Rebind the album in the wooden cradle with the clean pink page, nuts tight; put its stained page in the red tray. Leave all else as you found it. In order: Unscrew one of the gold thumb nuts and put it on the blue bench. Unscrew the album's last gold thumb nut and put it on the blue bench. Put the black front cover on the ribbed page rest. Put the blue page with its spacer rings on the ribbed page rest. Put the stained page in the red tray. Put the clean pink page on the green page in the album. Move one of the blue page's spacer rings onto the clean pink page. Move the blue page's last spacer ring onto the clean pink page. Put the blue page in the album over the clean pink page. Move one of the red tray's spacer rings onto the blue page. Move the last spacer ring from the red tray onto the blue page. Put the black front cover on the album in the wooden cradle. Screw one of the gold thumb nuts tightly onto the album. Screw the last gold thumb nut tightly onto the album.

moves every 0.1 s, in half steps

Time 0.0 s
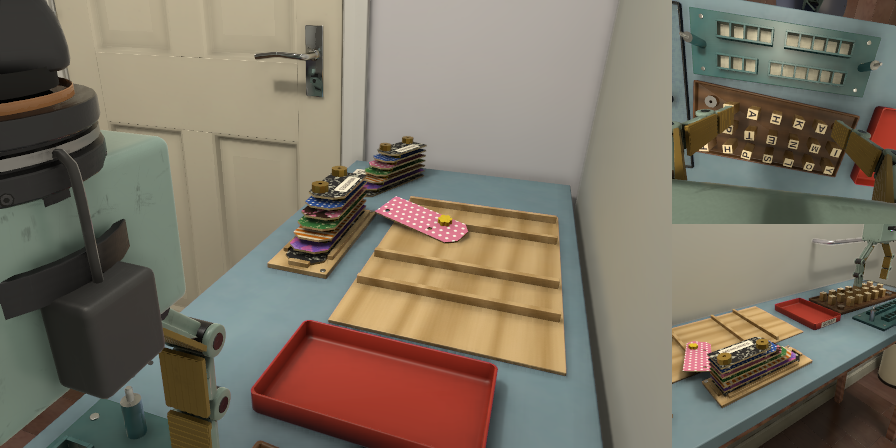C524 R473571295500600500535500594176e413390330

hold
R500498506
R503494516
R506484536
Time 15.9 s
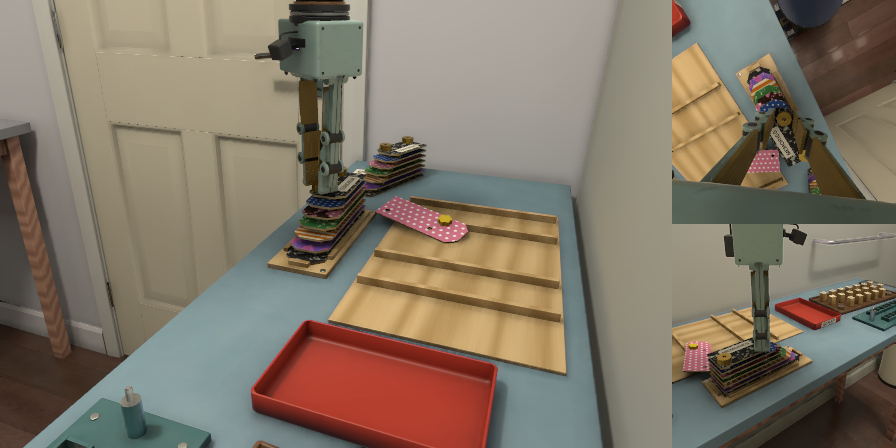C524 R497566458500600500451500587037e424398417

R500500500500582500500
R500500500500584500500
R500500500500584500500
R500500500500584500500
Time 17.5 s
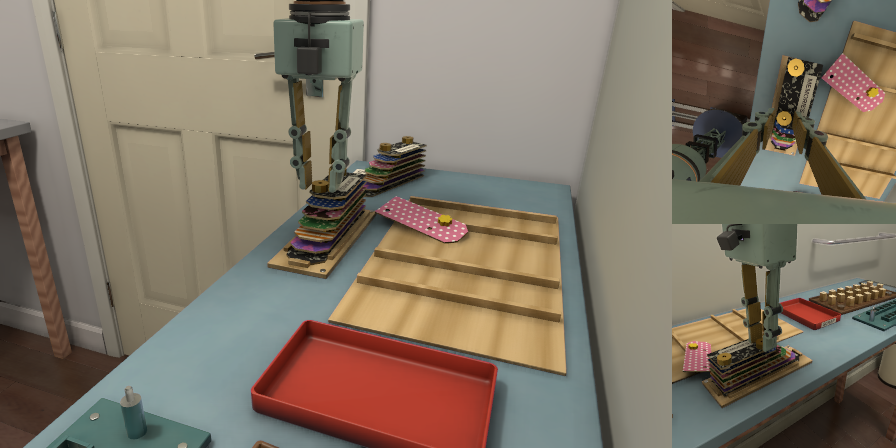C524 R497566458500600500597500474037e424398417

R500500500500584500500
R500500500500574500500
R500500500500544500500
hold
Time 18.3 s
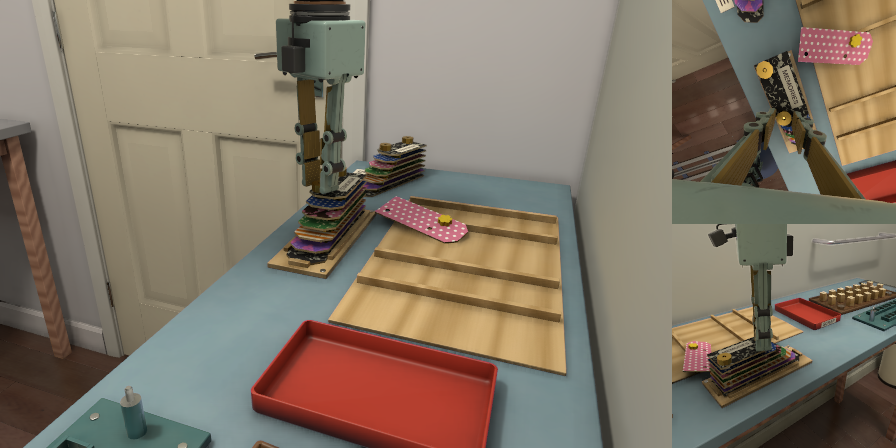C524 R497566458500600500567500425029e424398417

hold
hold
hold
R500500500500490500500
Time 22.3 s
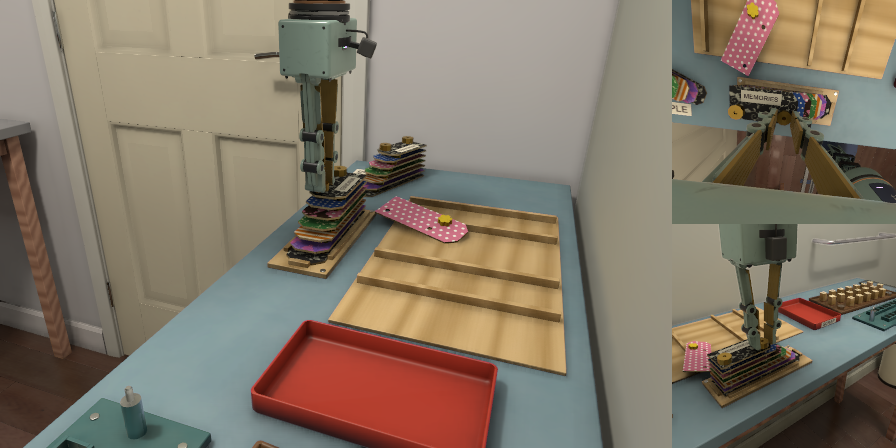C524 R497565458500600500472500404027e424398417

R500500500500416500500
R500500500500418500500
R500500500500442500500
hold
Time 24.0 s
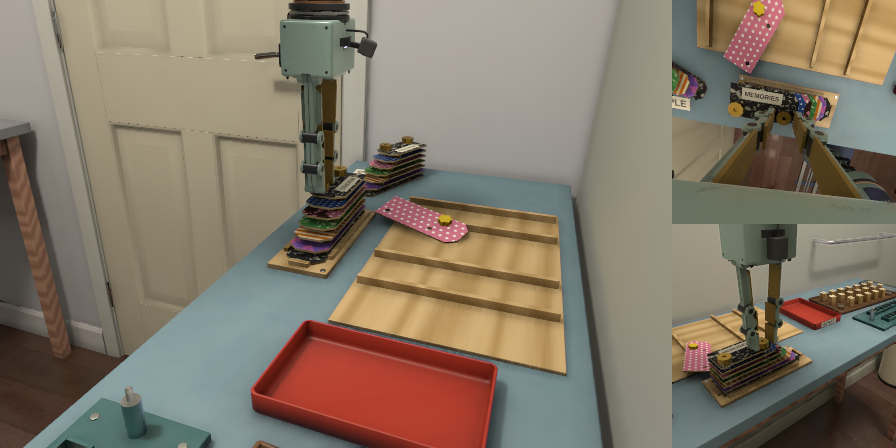C524 R497565458500600500471500404038e423397417

R500500500500584500500
R500500500500584500500
R500500500500584500500
R500500500500584500500
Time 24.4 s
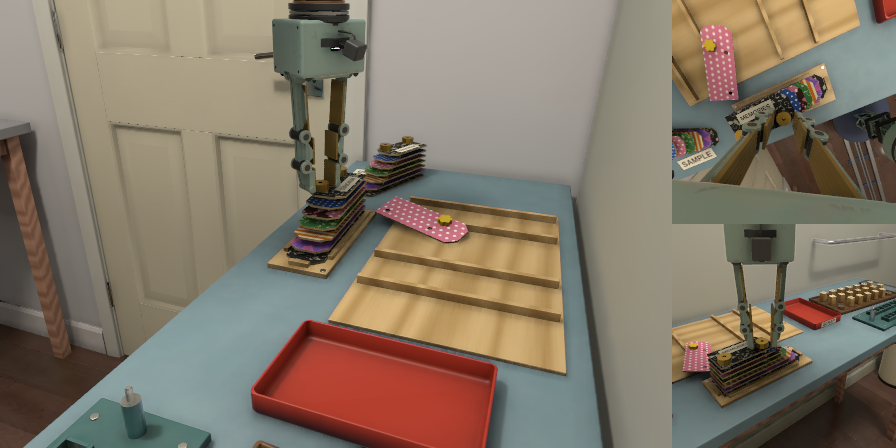C524 R497565458500600500421500438038e423397417

R500500500500584500500
R500500500500584500500
R500500500500584500500
R500500500500584500500
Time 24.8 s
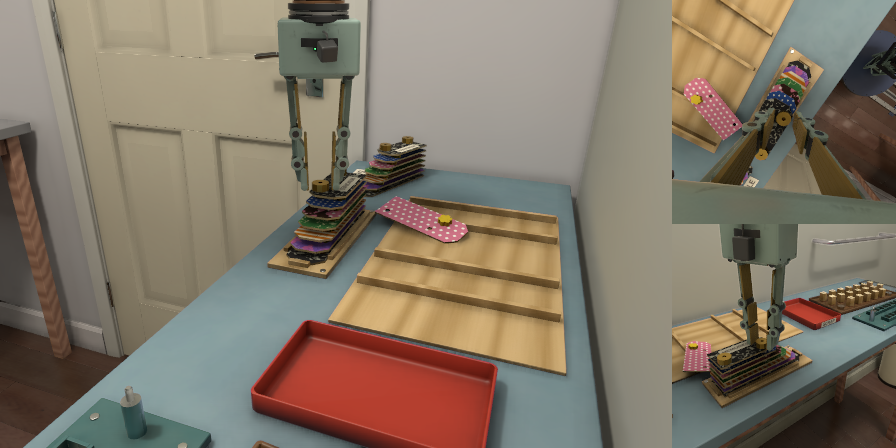C524 R497565458500600500400500494038e423397417

R500500500500584500500
R500500500500586500500
R500500500500586500500
R500500500501584502500
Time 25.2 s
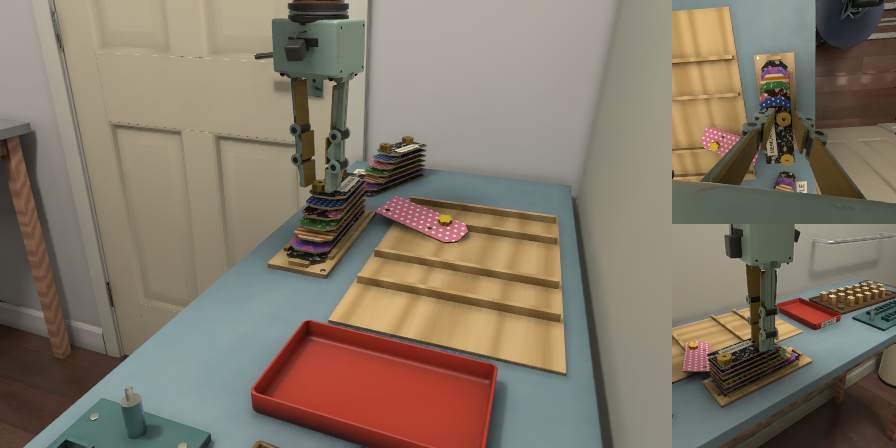C524 R497565458501600500419500559038e423397417

R500500500501584502500
R500500500500584500500
R500500500500584500500
R500500500500584500500
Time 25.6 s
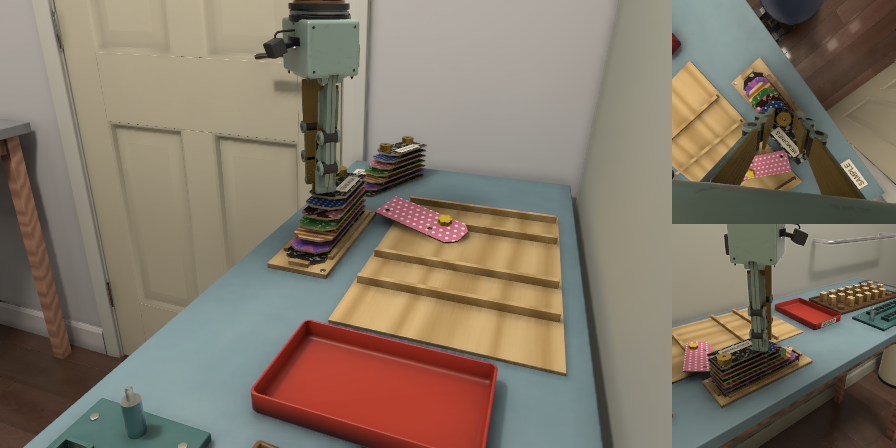C524 R497565458500600500467500594038e423397417

R500500500500584500500
R500500500500584500500
R500500500500584500500
R500500500500584500500
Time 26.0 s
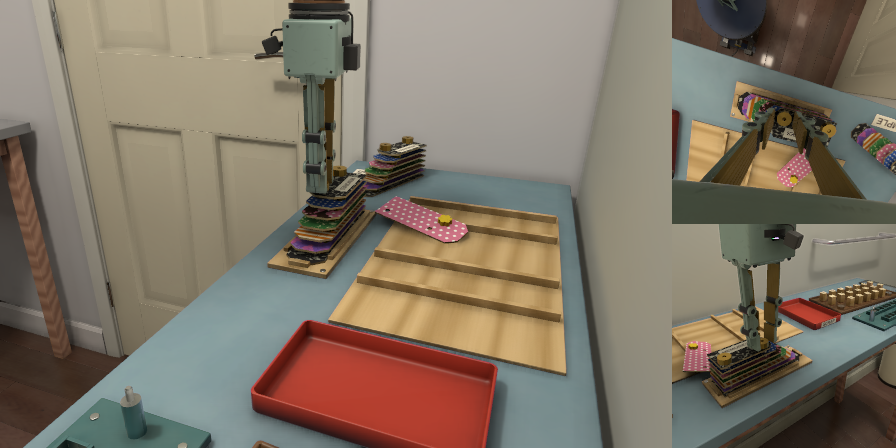C524 R497565457500600500527500596038e423397417

R501500502500584500500
R500500500500584500500
R500500500500584500500
R500500500500584500500
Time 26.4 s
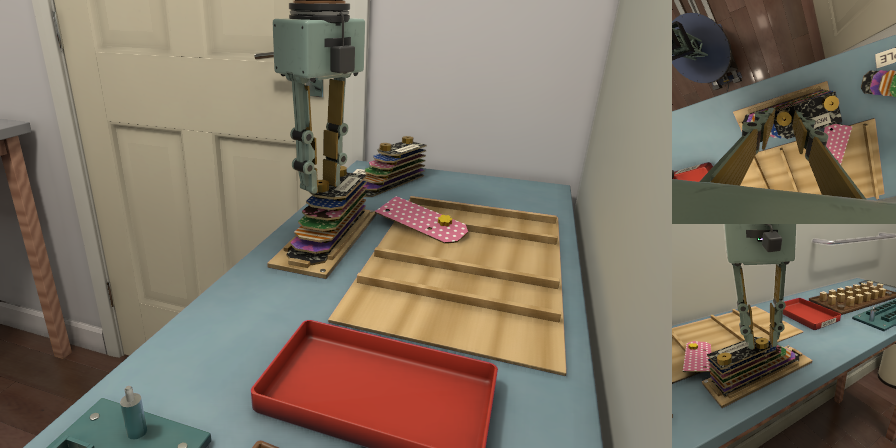C524 R497565458500600500572500569038e423398417

R500500500500584500500
R500500500500584500500
R500500500500584500500
R500500500500584500500
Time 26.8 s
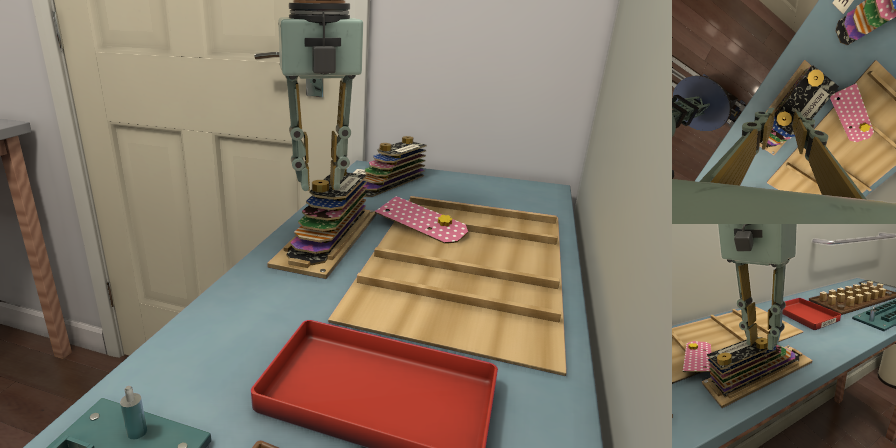C524 R497565458500600500600500508038e423398417

R500500500500584500500
R500500500500584500500
R500500500500584500500
R500500500500584500500
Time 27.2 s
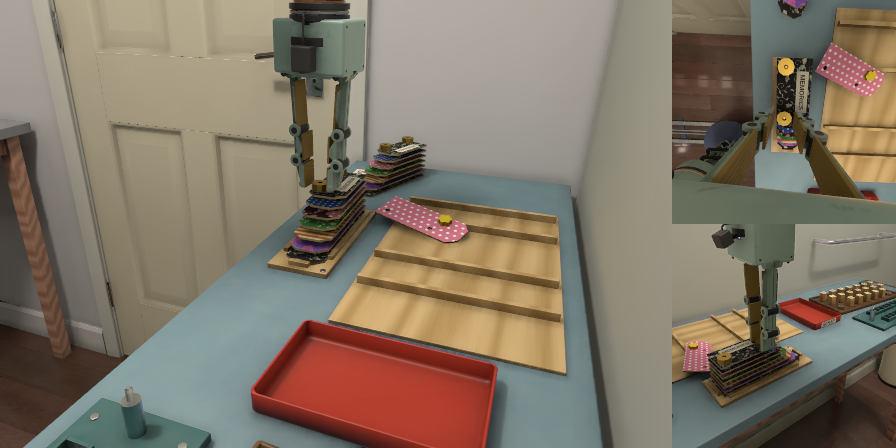C524 R497565458500600500587500450038e424398417

R500500500500570500500
R500500500500538500500
hold
hold
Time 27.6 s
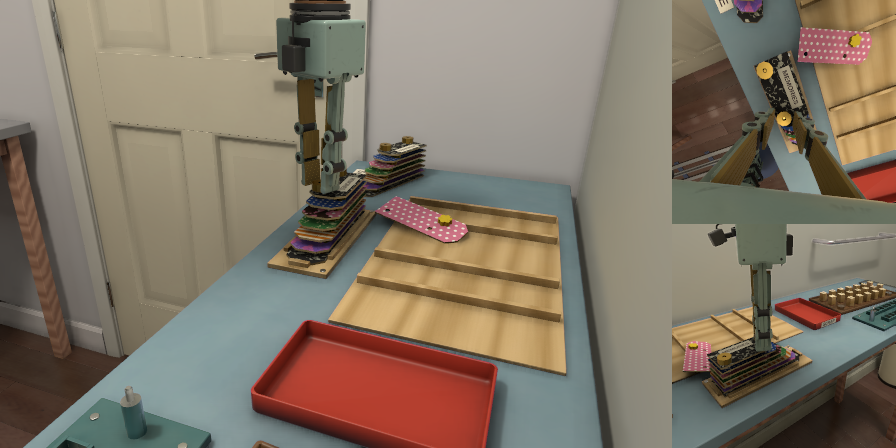C524 R497565458500600500566500425038e424398417

R500500500500498500479
R500500500
hold
hold
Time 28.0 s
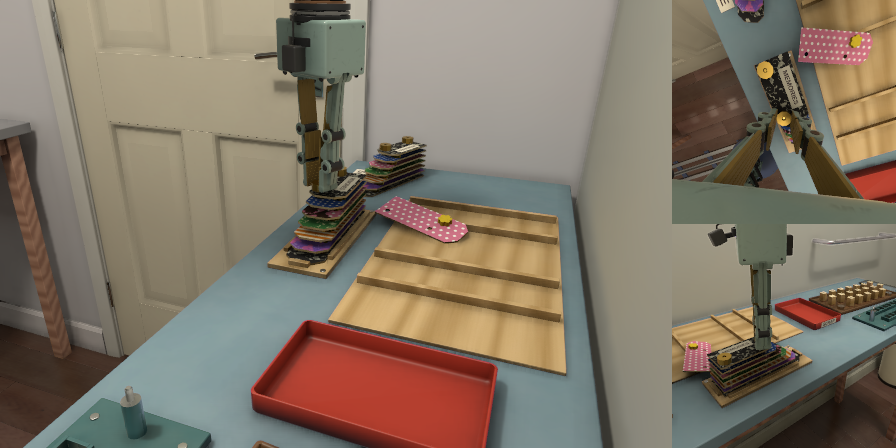C524 R497565458500600500567500426027e424398417

hold
hold
R500500500500484500500
R500500500500454500500
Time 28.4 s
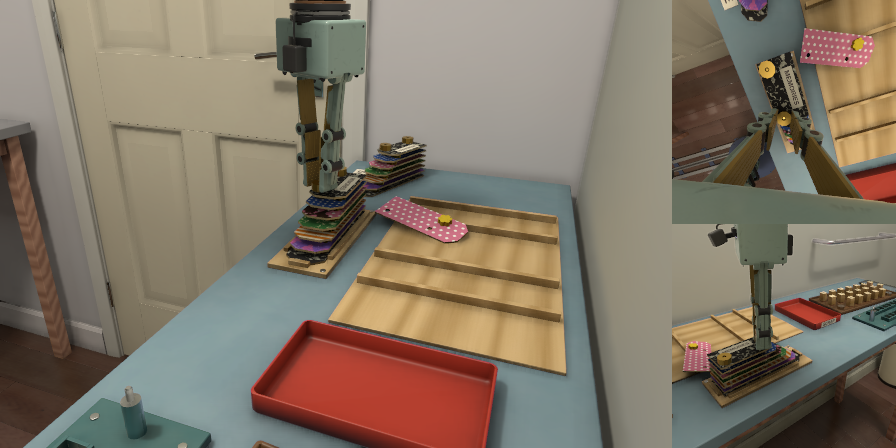C524 R497565458500600500572500431026e424398417

R500500500500428500500
R500500500500416500500
R500500500500414500500
R500500500500416500500
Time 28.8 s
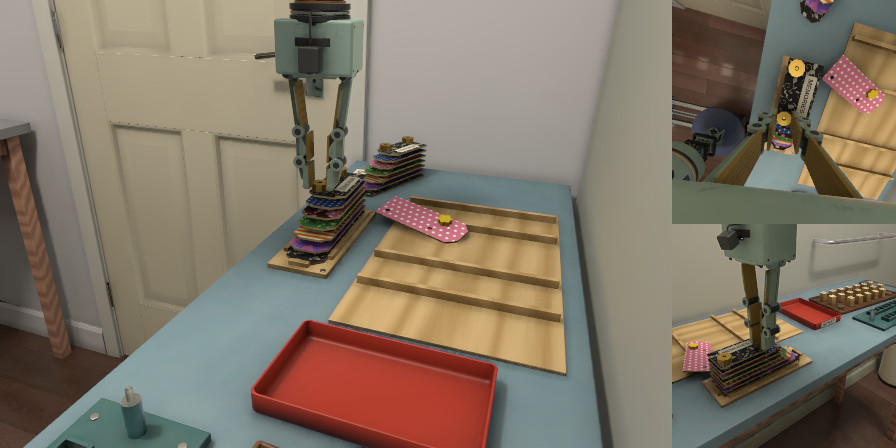C524 R497565458500600500599500484026e424398417

R500500500500416500500
R500500500500416500500
R500500500500416500500
R500500500500416500500
